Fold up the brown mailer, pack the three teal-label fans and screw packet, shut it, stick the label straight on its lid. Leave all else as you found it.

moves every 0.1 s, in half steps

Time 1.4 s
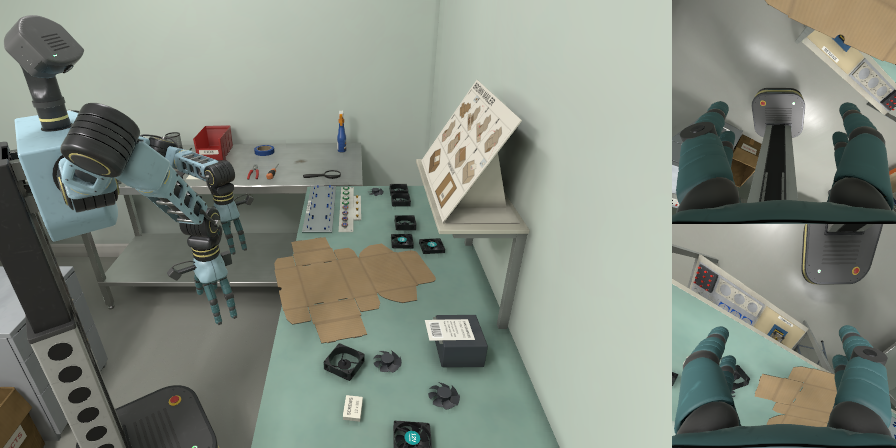C530 R423677462500600500445500583112t519434631i519566631m481566631r481434631e405560420 L413685550500600500555500416112t519566631i519434631m481434631r481566631e353631598

R497498499 L497498499
R501498502502500499500
R515498509504498492500
R540496521511496483500 L497500502
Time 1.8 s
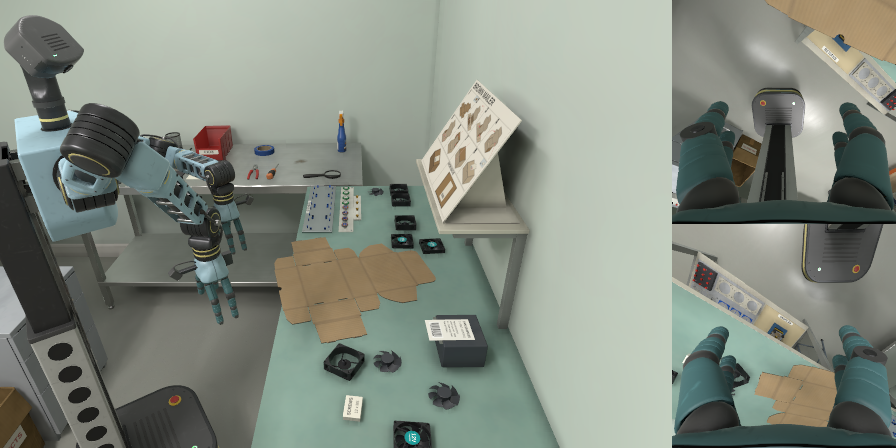C530 R425677463501600501445500583112t519434631i519566631m481566631r481434631e405561420 L413685550500600500555500416112t519566631i519434631m481434631r481566631e353631597

R575492537520492472500e499526477
R609482553530488459500e494538466
R639466566540482448500e491550458
R663446580546478436500e493560457
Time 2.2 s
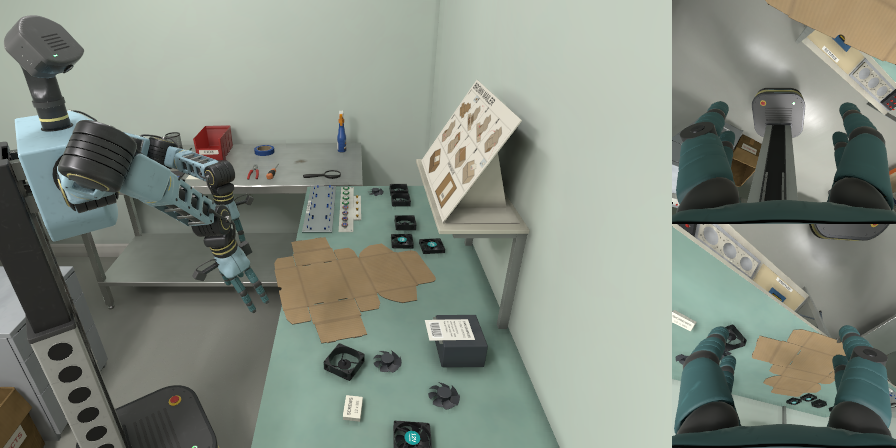C530 R443674472522596519438499579112t519434631i519566631m481566631r481434631e405566415 L413686550500600500555500416112t519566631i519434631m481434631r481566631e353631598

R678422591551472425500 L497498499
R679398600555466416500
R672374605554458412500
R654356607551452407500
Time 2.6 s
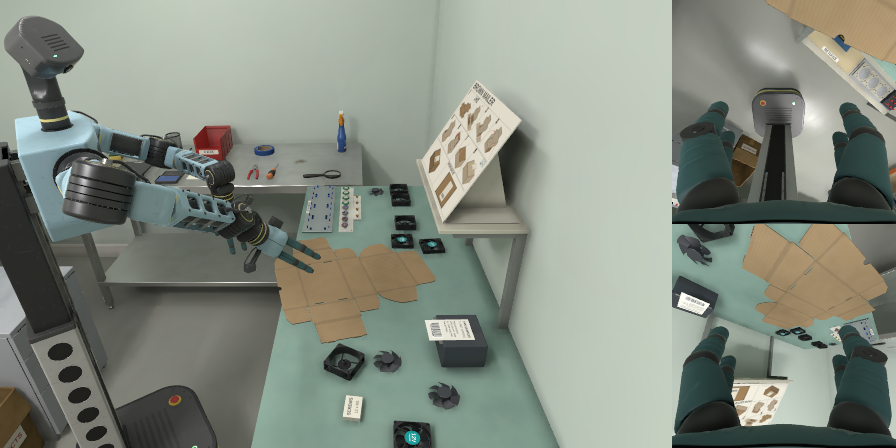C530 R473657489552568552425507566112t519434631i519566631m481566631r481434631e405578409 L413685550500600500555500416112t519566631i519434631m481434631r481566631e353631598

R628350607545446405500
R600352609535440405500
R571366611523436408500
R547388615508434411500
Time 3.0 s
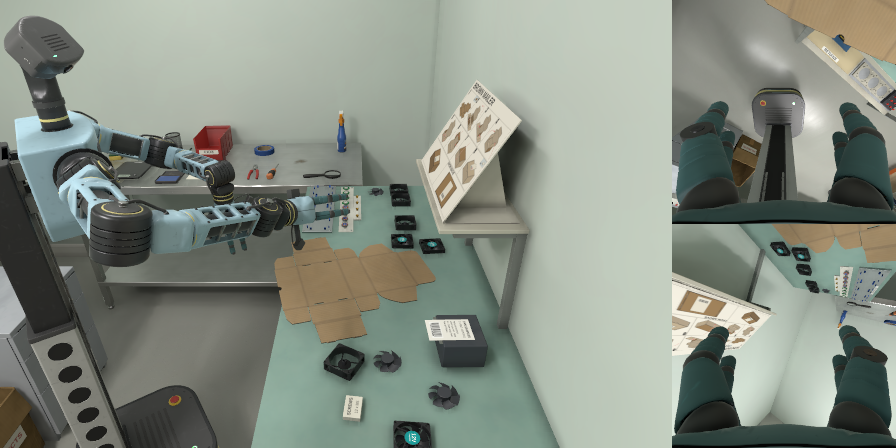C530 R489634507554526580418538543112t519434631i519566631m481566631r481434631e409596408 L413685550500600500555500416112t519566631i519434631m481434631r481566631e353631598

R529416617494434415500
R518444618479436421500
R509472616464442428500e571566590
R509492609454450434500e569546598
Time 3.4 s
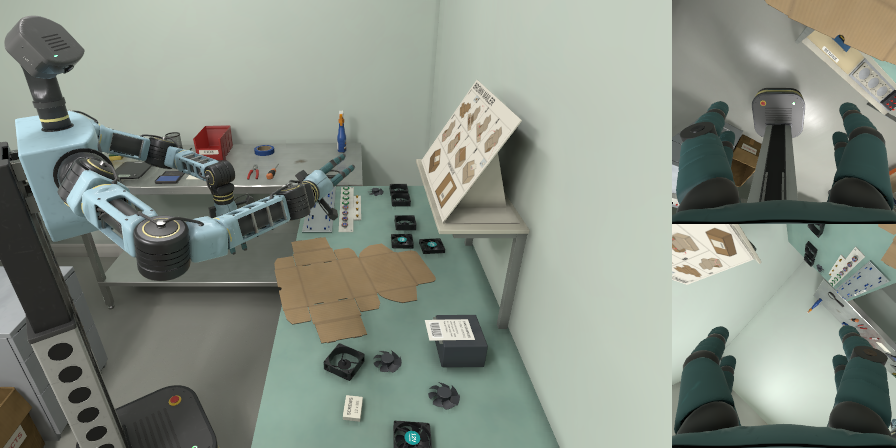C530 R492624526531517594433574509112t519434631i519566631m481566631r481434631e419610418 L413685550500600500555500416112t519566631i519434631m481434631r481566631e353631598

R514508598447458441500e565530603
R522514584443468446500e557516601
R527516571440478453500e550502598
R533512557444486458500e541494591
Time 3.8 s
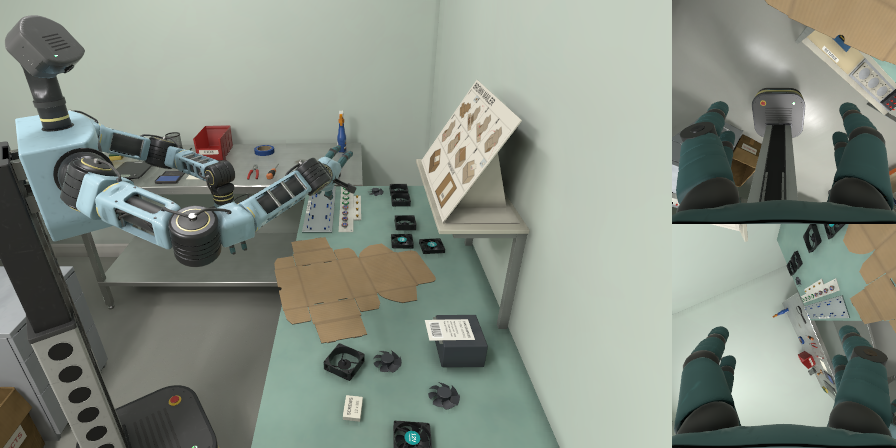C530 R496627540521538590460587473112t519434631i519566631m481566631r481434631e429614434 L413685550500600500555500416112t519566631i519434631m481434631r481566631e353631598

R536506543448494465500e535484582
R534500533454498470500e530478574
R529494522462502475500e521478558
R522492515471502481500e514486546
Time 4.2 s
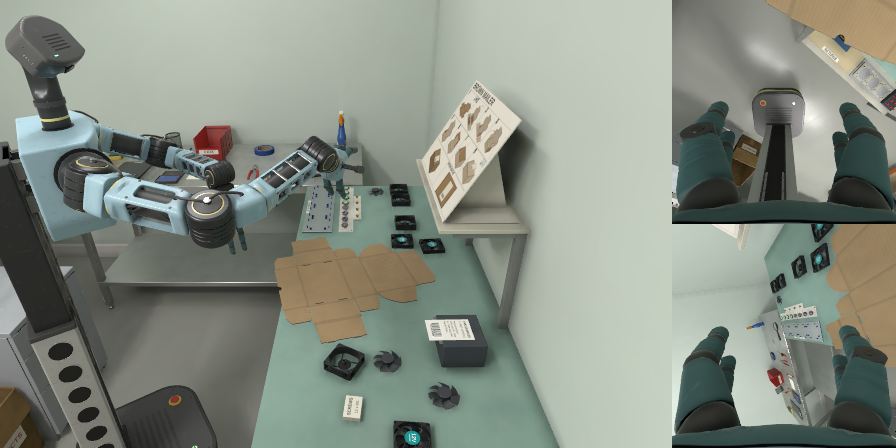C530 R502628545527555579475583451112t519434631i519566631m481566631r481434631e434611446 L413685550500600500555500416112t519566631i519434631m481434631r481566631e353631598

R512494507481502489500
R505494504
hold
hold
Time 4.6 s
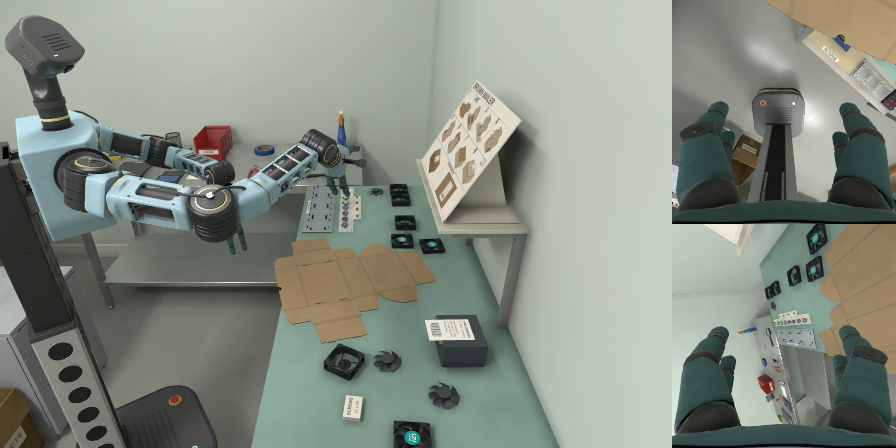C530 R504628546530559575477581446112t519434631i519566631m481566631r481434631e435610450 L413685550500600500555500416112t519566631i519434631m481434631r481566631e353631598

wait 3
R494498499499500498500
R493496500
hold
hold
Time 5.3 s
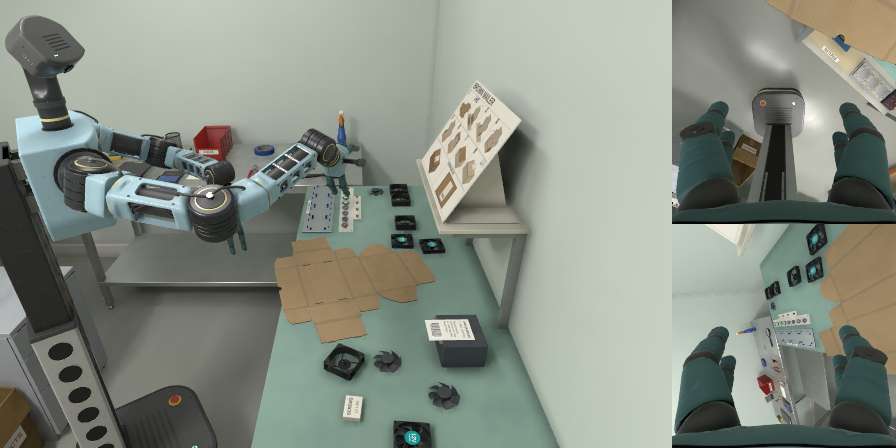C530 R503628546530559575478581445112t519434631i519566631m481566631r481434631e435610449 L413685550500600500555500416112t519566631i519434631m481434631r481566631e353631598

hold
R496500501t500503500i500497500m500497500r500503500 L499482527501488490500t500497500i500504500m500504500r500496500
Rt500512500i500488500m500488500r500512500 L502460558501474480500t500488500i500512500m500512500r500488500
R496502501t500512500 L507436594503458469500t500488500i500512500m500512500r500488500
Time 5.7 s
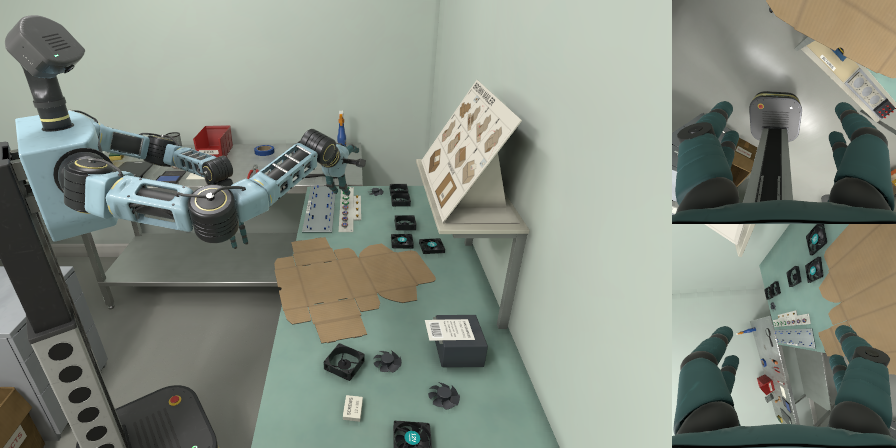C530 R504628545530559575478581445101t519442632i519559632m481559632r481441632e435610449 L413682555506600501561497421102t519558631i519441631m481441631r481559631e351630601

Rt500511500i500489500m500489500r500511500 L509420619504446462500t500489500i500511500m500511500r500489500
R494502502t500510500i500490500m500490500r500510500 L510410632502440456500t500490500i500511500m500511500r500489500
R496502501t500504501i500493501m500493501r500507501 L512406638501438454500t500491501i500514501m500514501r500486501
Rt500517500i500474500m500474500r500526500 L511404641497438452500t500497500i500503500m500503500r500497500
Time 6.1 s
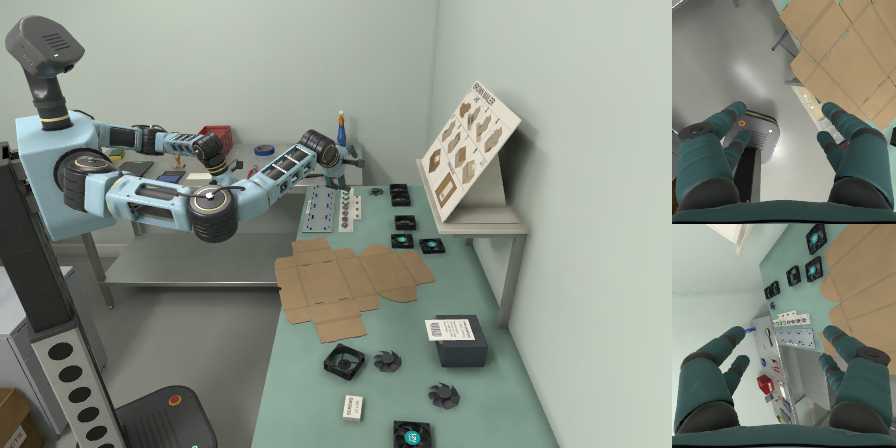C530 R503628546530559575478581445080t519452632i519548632m481548632r481452632e435610449 L416668576529595507581480445076t519546632i519455632m481455632r481545632e339626614

R497502499t500500499i500499500m500499500r500501500 L511404641491440451500t500493500i500510500m500510500r500490500
R497502499502500499500t500515499i500479498m500479498r500521498 L513404643488442448500t500479498i500529496m500529496r500471496
R496504501t500495499i500508498m500508498r500492498 L513406643486442447500t500495499i500509499m500509499r500491499
L513406643484444446500t500507499i500491499m500491499r500509499
